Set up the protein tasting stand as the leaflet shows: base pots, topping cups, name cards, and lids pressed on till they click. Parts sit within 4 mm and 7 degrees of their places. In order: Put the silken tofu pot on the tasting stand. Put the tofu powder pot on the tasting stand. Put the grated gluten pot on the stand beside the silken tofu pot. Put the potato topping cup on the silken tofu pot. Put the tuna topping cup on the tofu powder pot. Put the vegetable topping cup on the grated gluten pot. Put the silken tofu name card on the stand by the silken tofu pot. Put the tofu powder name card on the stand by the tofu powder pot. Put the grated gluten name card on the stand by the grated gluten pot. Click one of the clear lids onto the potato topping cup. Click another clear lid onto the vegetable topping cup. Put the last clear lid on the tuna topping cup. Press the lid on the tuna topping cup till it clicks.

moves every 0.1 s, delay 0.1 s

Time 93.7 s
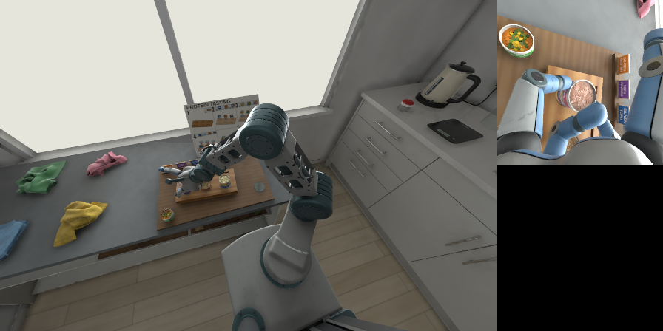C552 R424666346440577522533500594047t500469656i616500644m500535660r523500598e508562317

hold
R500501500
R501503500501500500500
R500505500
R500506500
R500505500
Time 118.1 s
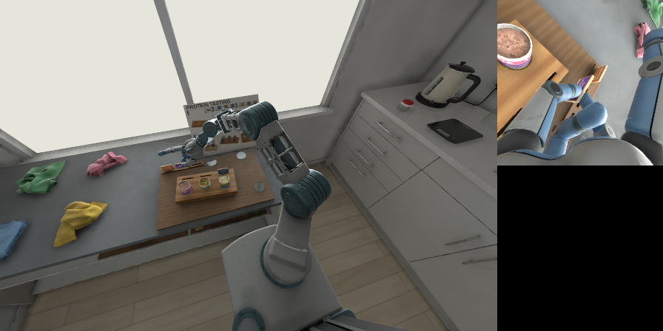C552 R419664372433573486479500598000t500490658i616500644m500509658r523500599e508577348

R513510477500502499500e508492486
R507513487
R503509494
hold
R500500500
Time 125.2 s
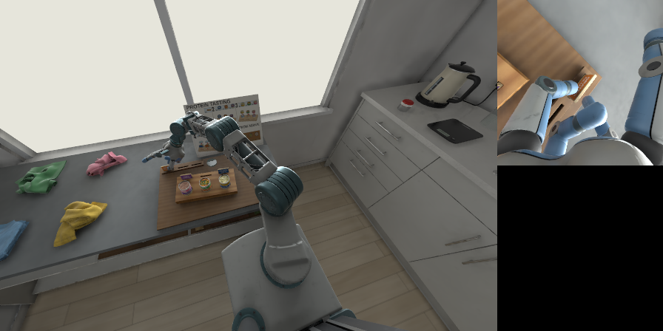C552 R393676383452587487473500596015t500483658i616500644m500517658r523500599e478596354

Rm500493499
Rm500494498
Rt500501499m500491497
Rt500502498m500489495
Rt500503497m500489494
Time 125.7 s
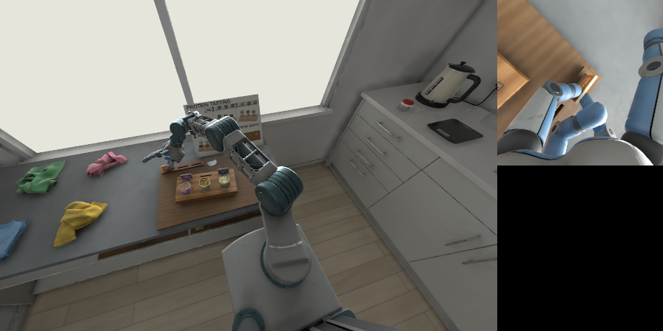C552 R393676383452587487473500596002t500489658i616500644m500510658r523500599e478596354

Rt500505496m500488493
Rt500508496
R500500500t500510496m500490494
hold
hold
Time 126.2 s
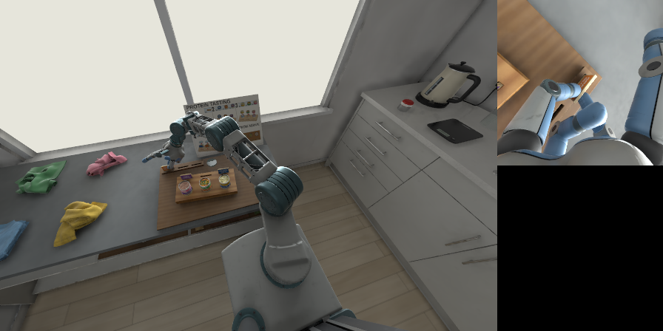C552 R393676383452587487473500596000t500489658i616500644m500508657r523500598e478596354

R501488500
R505477499
R518472496500501500500
R532475492500502500500
R543481490500502499500
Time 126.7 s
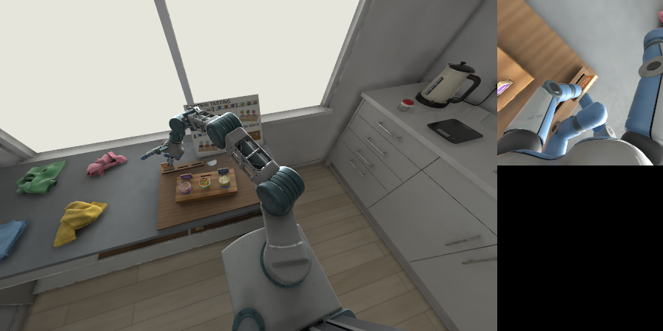C552 R396669382452587487473500596000t500490658i616500644m500509657r523500599e481590352

R549489488500502499500
R550495487500502499500
R551497488500502499500
R550499488499502498500
R549501488499502498500
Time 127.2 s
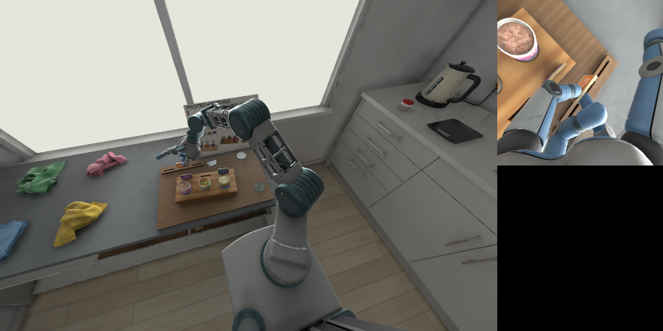C552 R423663376452587490478499598000t500490658i616500644m500509657r523500598e506572344

R548503488e535487487
R544505489500501499500e531491488
R533509492500501499500
R520512495500501499500
R509509498
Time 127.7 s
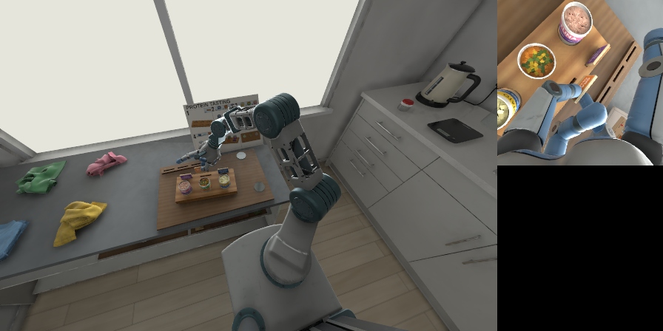C552 R444665370453588491481499598000t500490658i616500644m500509657r523500598e518567339

R503503500499500499500
hold
hold
R500501500
R500502499500500499500
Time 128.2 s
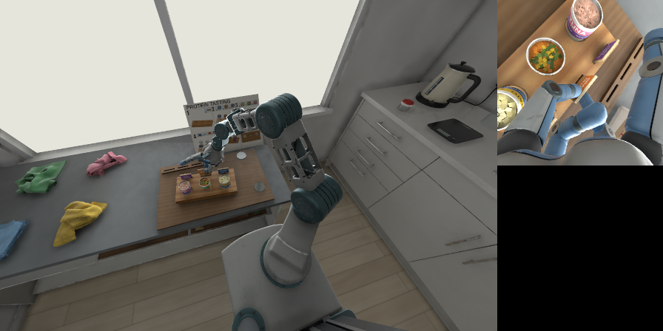C552 R446667370454588491481500598000t500490658i616500644m500509657r523500598e519567339

R500504499500500498500
R499506499
R500506500
R500506501
R500506500
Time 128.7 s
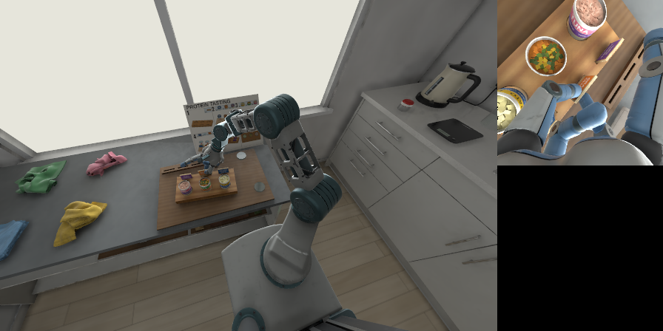C552 R446670370456589491481501598000t500490658i616500644m500509657r523500598e518568339

R500506500
R500505500
R500505500
R500504500
hold
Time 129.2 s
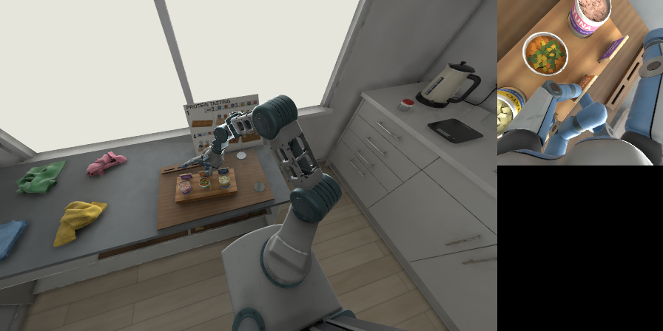C552 R446673370456589491481501598000t500490658i616500644m500509657r523500598e517570340

hold
hold
Rt500492499m500506500
hold
Rt500492499
Rt500493500m500506500
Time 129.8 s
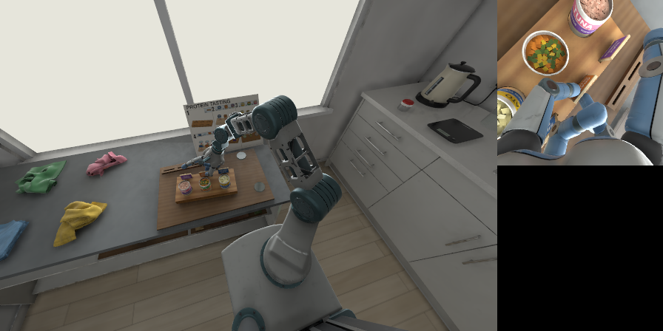C552 R446673370456589491481501598007t500485657i616500644m500511656r523500598e517570341

Rt500498501m500505501
Rt500500501
Rt500502501
Rt500502500
hold
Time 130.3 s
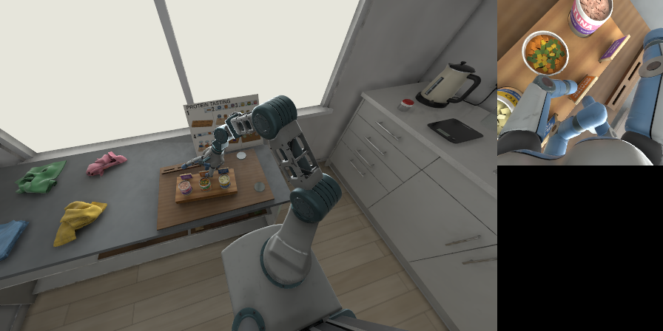C552 R446673370456589491481501598018t500481658i616500644m500518657r523500599e517570341

hold
hold
R504488501501500499500t500480500i434500516m500526500r466500547
R509477504501501498500i433500516m500527500r433500559
R519474512501506495500t500478500i442500510
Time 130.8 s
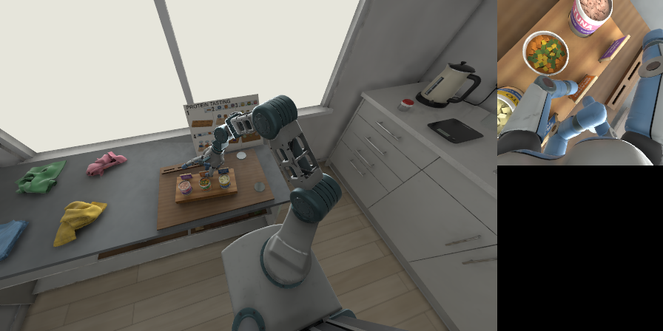C552 R447670370456590492481500598036t500473658i591500657m500528658r515500620e519567339

R528479522501510491500t500488500i470500497
R533488530501512489500t500493500r479500506
R535496534501513488500m500501500r492500501
R537503536500513488500
R536506536499513488500
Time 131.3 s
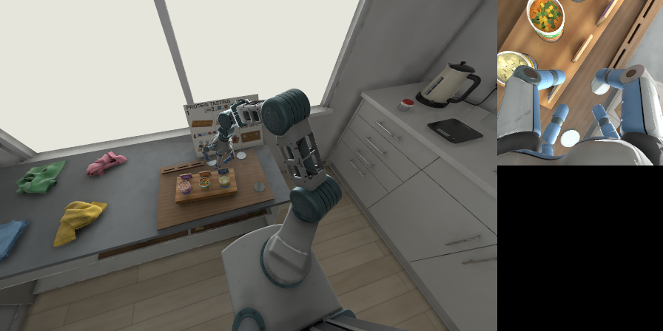C552 R461663382469595500498500600070t500456658i546500658m500545658r457500658e523564338

R536508537499513487500e498512515
R535509537499513487500
R534510535499513488500
R531512532499512490500
R523513524499509491500
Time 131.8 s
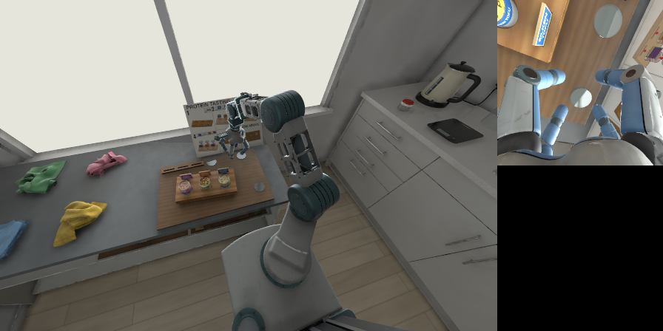C552 R481667401491600502521500598070t500455658i545500657m500545658r456500657e522569346

R515513516499507493500
R507509508
hold
hold
hold
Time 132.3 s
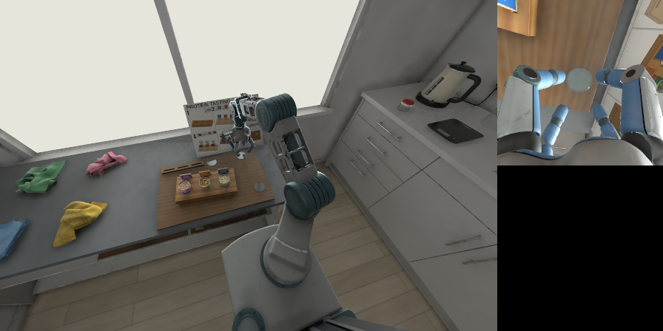C552 R489672409500600500531500595070t500455658i545500657m500545658r456500657e520574352

hold
hold
R499508500
R498517500499500500500
R498522500
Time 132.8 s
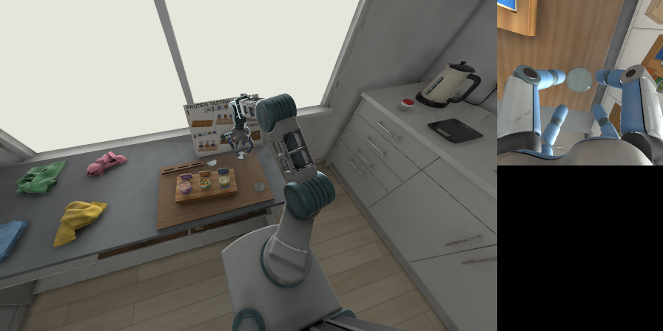C552 R488673409500600501531499595070t500455658i545500657m500545658r456500657e519574352

R499523500
R500521499
R501516500
R500508500
R500503500500501500500
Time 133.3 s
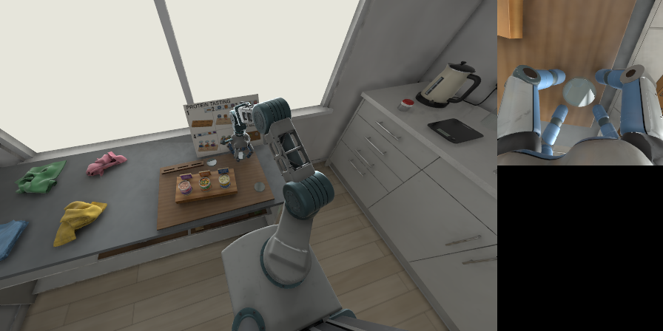C552 R488684409500600500531500595070t500455658i545500657m500545658r456500657e517580356

hold
hold
Rt500505500i494500500m500495500r506500500
Ri490500500r510500500
Rt500505500i495500500m500495500r505500500
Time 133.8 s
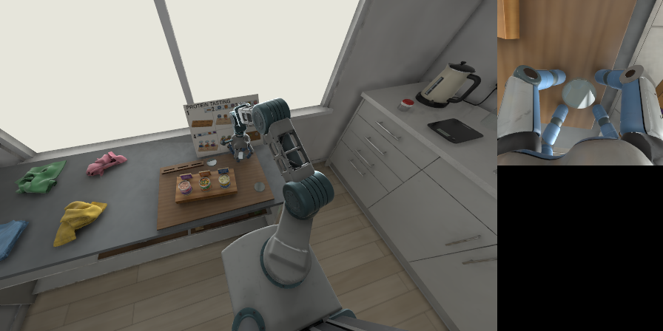C552 R488684409500600500532500595067t500458658i543500657m500543658r458500657e517580356

Rt500505500i495500500m500494500r505500500
Rt500505500i497500500m500494500r503500500
hold
Rt500502499i497500499m500497499r503500499
Rt500505498i492500497m500494497r508500497
Rt500508497i487500496m500489496r513500496
Ri487500496
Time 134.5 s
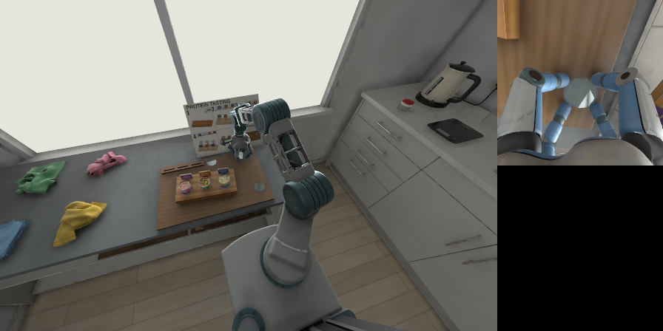C552 R488685409500600500532500595053t500464657i536500657m500536657r464500657e517580356

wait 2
R500488499
R499475495500501500500
R494468482500503500500
R489469469500505500500e505475474
R485473459500506500500e505477470
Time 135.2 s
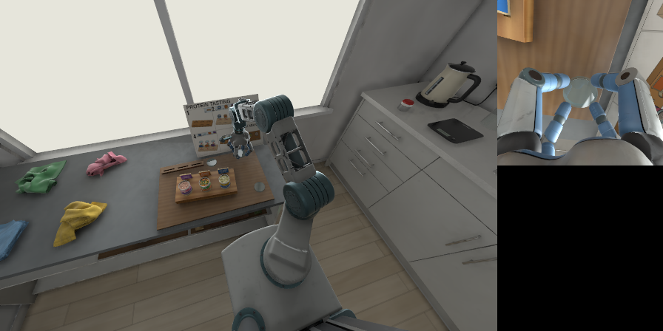C552 R487676405500600500534500594053t500465657i536500657m500536657r465500657e518574352

R485478454500506500500e504478469
R484482452499506500500e502478470
R483485451499507500500
R483486450499507500500
R483487450499506500500
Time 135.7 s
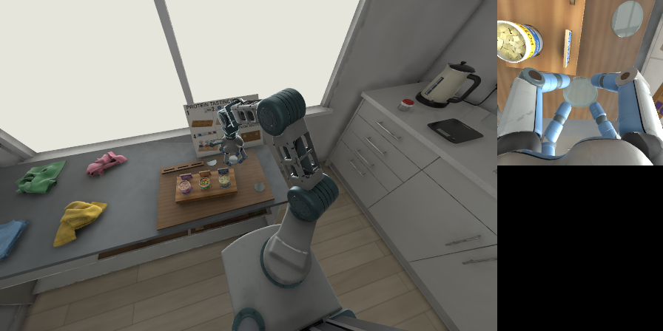C552 R479665382500600500545500590053t500465657i536500657m500536657r465500657e520562335

R483489451499506500500
R484493455500506500500
R488500465500504500500
R492506477499502500500
R496506489i488499496r512499496
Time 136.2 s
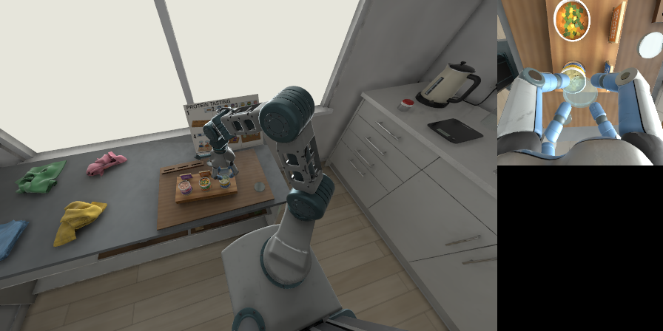C552 R470661357500600501554499584053t500465657i536500657m500536657r465500657e520555323

hold
hold
Ri488499496r512499496
R500500501i488499496r512499496
Ri488499496r512499496
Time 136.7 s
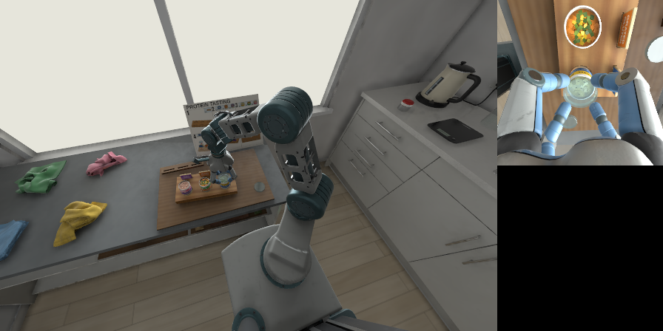C552 R470662355500600500554500584053t500465657i536500657m500536657r465500657e520555322

R500501501i488499496m500491498r512499496
R500503501i488498496r512498496
R499505501i488498496r512498496
R499506500i488498496r512498496
R499506500i488498496m500491497r512498496
R500506500i488498496r512498496
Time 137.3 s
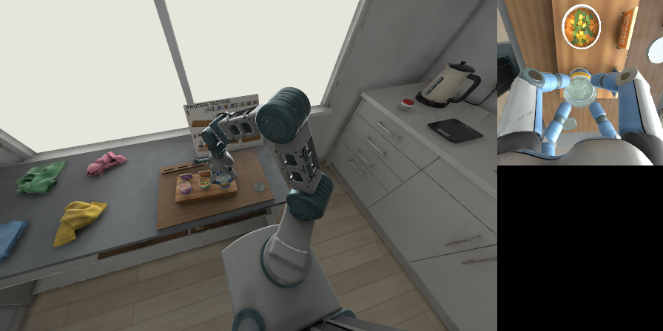C552 R470664355500600500554500584053t500465657i536500657m500536657r465500657e518556323

R500506500t500506498i488498496r512498496
R500506500i488498496r512498496
Ri488498496r512498496
R500500500i488498496r512498496
Ri488498496r512498496
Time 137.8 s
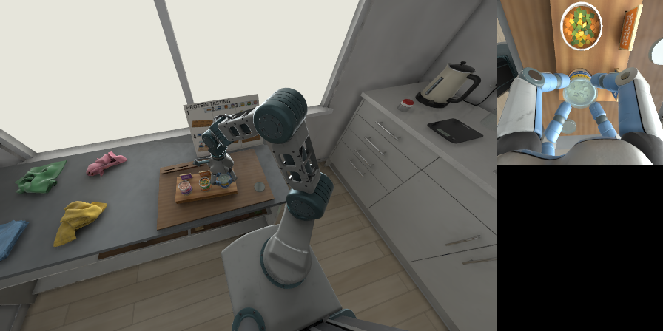C552 R469666355500600500554500584053t500464657i536500657m500536657r464500657e517557324

Ri488498496r512498496
Ri488498496r512498496
Ri488498496r512498496
Ri488498496r512498496
Ri488498496r512498496
Rt500510497i482498493m500486495r518498493
R500501500t500511497i481498493m500484495r519498493
R500503500i481498493r519498493
R500505500i481497493r519498493
R501507500i481497493r519497493
R501509500i482497493m500485495r518497493
R501511500t500510497i482497493r518497493
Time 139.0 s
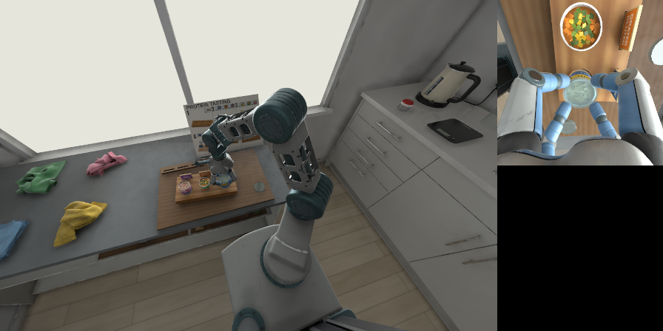C552 R469667356500600500554500584052t500465657i536500657m500536657r465500657e517557324

R500500501500500500500i483500494m500484494r517500494
hold
R500501500
hold
hold
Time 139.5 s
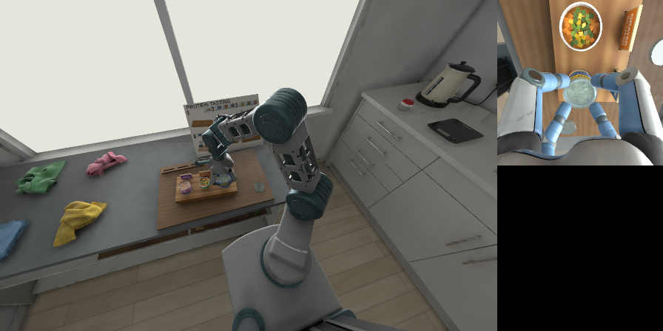C552 R469667355499600500554500584052t500465657i536500657m500536657r465500657e517557324

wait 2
R501501500500500499500t500505499i492500498m500492498r508500498
R501500500t500499500i501500500m500501500r499500500
Rt500498500i502500500m500503500r498500500
R501499500t500496500i504500500m500504500r496500500
R500497500t500493500i507500500m500507500r493500500
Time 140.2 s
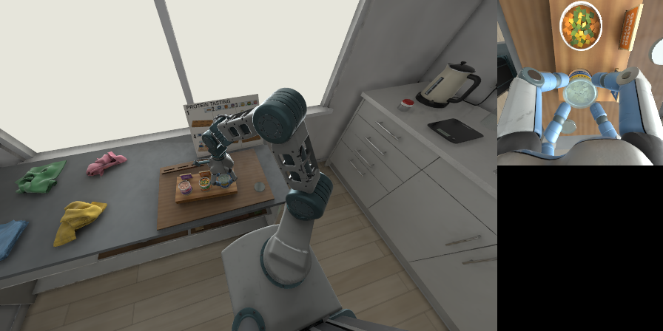C552 R470667355500600500554500584056t500463657i538500657m500538657r463500657e517557324

R500494500t500493500i507500500
R500488500i504500500
R504482500
R520482499
R536486499
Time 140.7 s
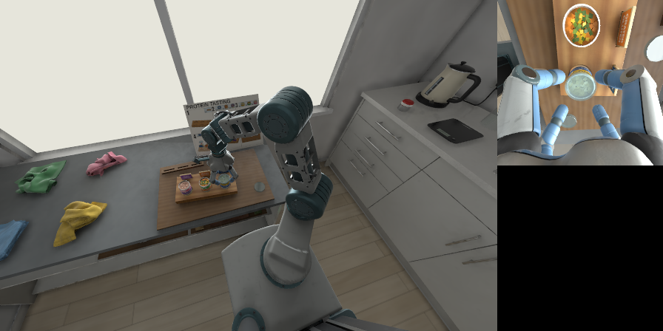C552 R471661355500600500554500584070t500455657i544500657m500544657r456500657e520555322

R547496499
R551507499
R551515499
R550517499
R548518499
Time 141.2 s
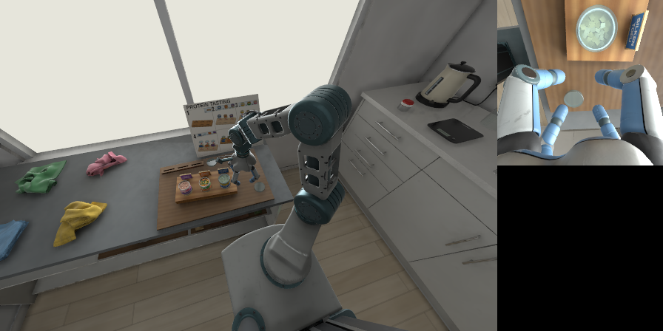C552 R496663355500600500554500584070t500455657i544500657m500545657r456500657e535551317

R543519499500501499500
R533519499
R521517499
R510510499
R503503500
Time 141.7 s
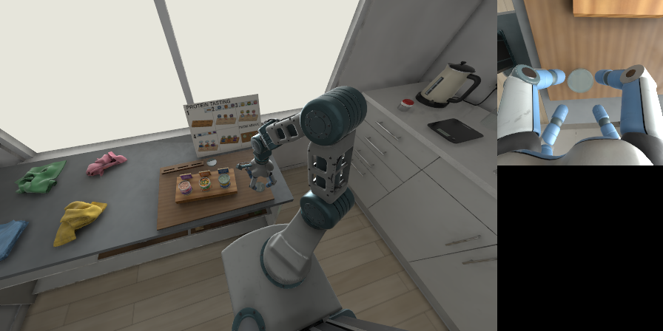C552 R514672354501600500555500584070t500455657i544500657m500545657r456500657e542552317

hold
hold
hold
R499508501499499500500
R498516502
R498522503
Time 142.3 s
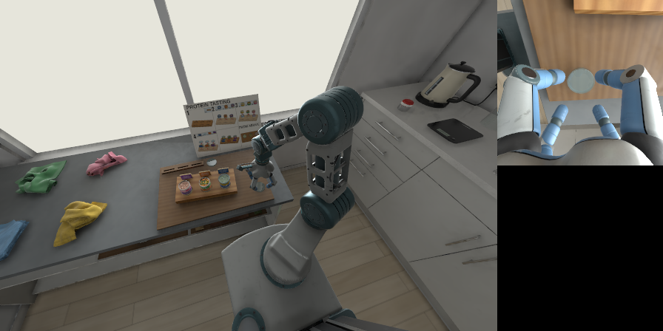C552 R514674355501600499554500584070t500455657i544500657m500545657r456500657e541552318

R499523501500500501500e492510513
R500520500
R500515499
R500508500
R500503500
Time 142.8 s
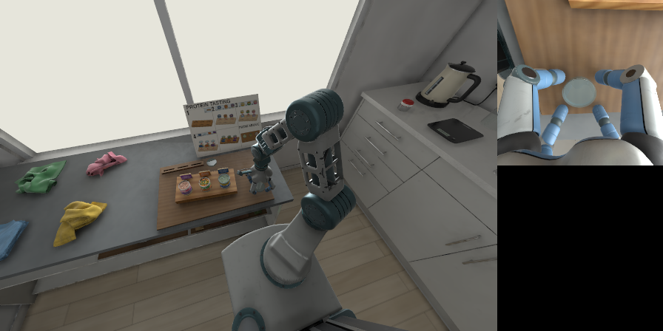C552 R513684355500600499554501584070t500455657i544500657m500545657r456500657e536557325

hold
hold
Rt500505500i495500500m500495500r505500500
Rt500501500i499500500m500499500r501500500
Rt500504499i494500499m500494499r506500499
Rt500507499i489500498m500489498r511500498
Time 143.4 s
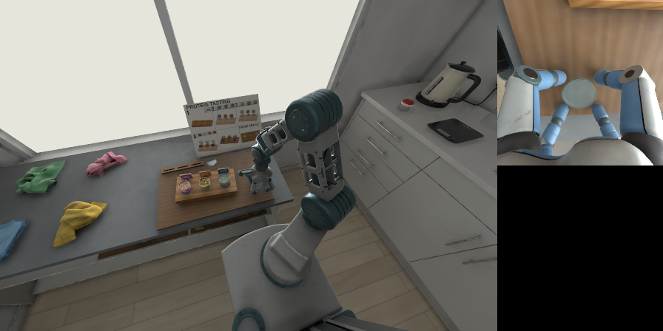C552 R513684355500600499554501584066t500458657i542500657m500542657r458500657e536558326

Rt500508498i488500497m500487497r513500497
Rt500507499i490500498m500489498
Rt500506499i490500498m500491498r510500498
hold
hold
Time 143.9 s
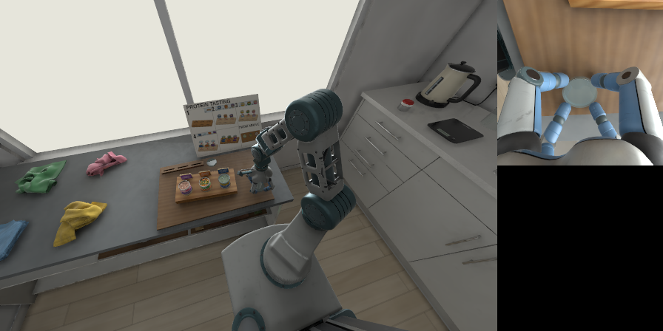C552 R513684355500600499554501584053t500463656i536500656m500535656r464500656e536558326

Ri490500497
hold
Rr510500497
hold
R500498500
R500487500
R498474500
R490462499
R480457498500501500500
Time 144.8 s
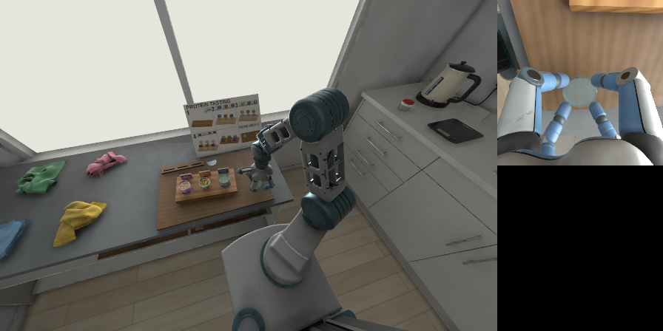C552 R513679355500600499554501584053t500463657i536500657m500535656r464500657e539555322

R466463498
R454472498500501499500
R446482497500501499500
R443489496500501500500
R444494496
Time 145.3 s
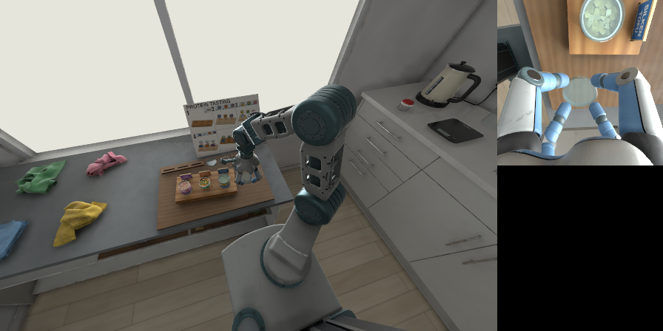C552 R491661354500600500556500583053t500463657i536500657m500535656r464500657e532551317

R444495497500501500500
R443496497
R443496497501501501500e464511508
R445498497501501501500e465513507
R450501497
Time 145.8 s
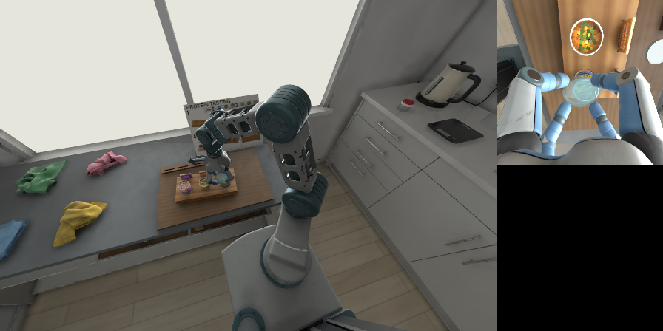C552 R464659352501600500557500582053t500463657i536500657m500535656r464500657e517555322

R461507497
R474511498
R489508499500501501500
hold
hold
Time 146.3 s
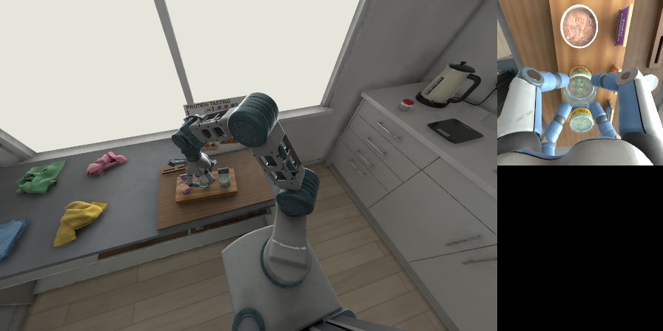C552 R446662351500600500558500581053t500463657i536500657m500535656r464500657e502560324

hold
R500500500
R500502501
R501505501500500501500
R502506501
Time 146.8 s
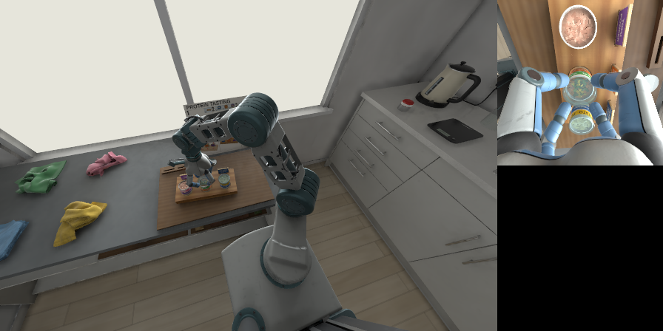C552 R446663351500600500558500581053t500463657i536500657m500535656r464500657e502560324

R501505500
R500505500
R500506500
R501506500
R501504500
